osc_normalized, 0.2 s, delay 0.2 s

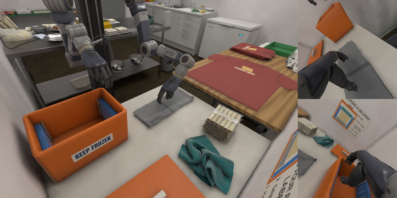R 438 -204 253, 30 0 -96, 96 -1 30, 46, tips 15 17 124, 24 77 125, 6 77 125, -10 40 66, -22 39 59. L 507 123 61, 0 0 -100, 1 100 0, 91, tips 15 6 124, 24 -100 125, 6 -100 125, -10 -40 66, -22 -39 59. Base. Camera 948 -420 597, -58 53 -62, 65 76 5

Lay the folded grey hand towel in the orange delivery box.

[0.000, 0.000, 0.000, 0.000, 0.000, 0.000, 0.05, 0.000, 0.000, 0.000, 0.000, 0.000, 0.000, 0.000, 0.000, 0.000, 0.000, 0.000, 0.000, 0.000, 0.000, 0.000, 0.005, -0.008, -0.105, -0.007, -0.001, 0.007, -0.88, 0.000, 0.000, 0.000, 0.000, 0.000, 0.000, 0.000, 0.000, 0.000, 0.000, 0.000, 0.000, 0.000, 0.000, 0.000, 0.000, 0.000, 0.000]
